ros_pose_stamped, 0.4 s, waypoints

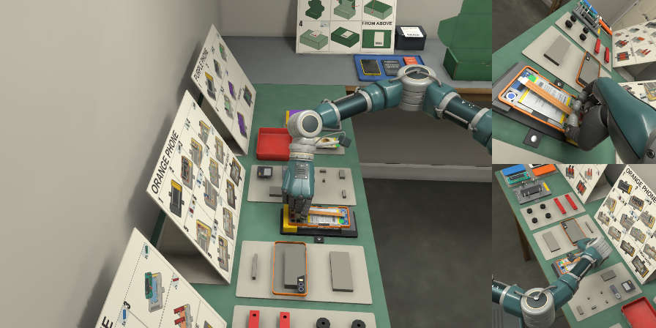R 548 -57 28, 2 2 -100, -20 98 2, 2, tips 18 34 107, 18 57 108, 7 45 63, -10 43 56, -22 42 51. Base. Camera 379 825 833, 27 -76 -59, -94 -33 -2
pose: {position: {x: 0.5483, y: -0.0574, z: 0.0284}, orientation: {x: -0.099, y: 0.995, z: 0.009, w: 0.012}}
gripper: {position: 0.0017}
thumb: {thumb_x: 0.0181, thumb_y: 0.0343, thumb_z: 0.1066}
index: {index_x: 0.0184, index_y: 0.0568, index_z: 0.1081}
middle: {middle_x: 0.0067, middle_y: 0.0451, middle_z: 0.0629}
ring: {ring_x: -0.0104, ring_y: 0.0432, ring_z: 0.0557}
little: {little_x: -0.0221, little_y: 0.0420, little_z: 0.0509}
base: {forward: 0.0000, left: 0.0000, turn_left: 0.000}

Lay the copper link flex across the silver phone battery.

pose: {position: {x: 0.5485, y: -0.0560, z: 0.0253}, orientation: {x: -0.111, y: 0.994, z: 0.009, w: 0.012}}
gripper: {position: 0.0003}
thumb: {thumb_x: 0.0187, thumb_y: 0.0422, thumb_z: 0.1028}
index: {index_x: 0.0204, index_y: 0.0491, index_z: 0.1039}
middle: {middle_x: 0.0067, middle_y: 0.0452, middle_z: 0.0628}
ring: {ring_x: -0.0106, ring_y: 0.0435, ring_z: 0.0554}
little: {little_x: -0.0215, little_y: 0.0412, little_z: 0.0507}
